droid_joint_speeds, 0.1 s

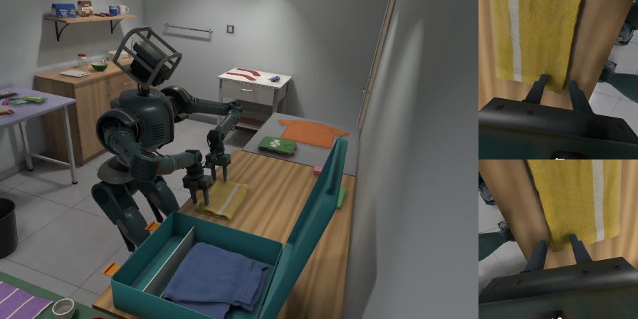R joints 94 40 -111 128 -111 71 3, 365 -116 816, 19 5 -98, 98 -1 19, 46. L joints 80 41 -96 128 -114 81 -1, 359 105 817, 18 -6 -98, -98 1 -18, 46. Torso joints 322. Base. Camera 876 -1248 1646, -27 85 -45, 94 34 9

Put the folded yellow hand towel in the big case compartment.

[-0.10, 0.00, -0.06, -0.05, -0.14, -0.07, 0.01, 0.56, -0.08, -0.04, -0.06, -0.07, -0.12, -0.04, 0.00, 0.56, 0.000, 0.000, 0.000, 0.00]
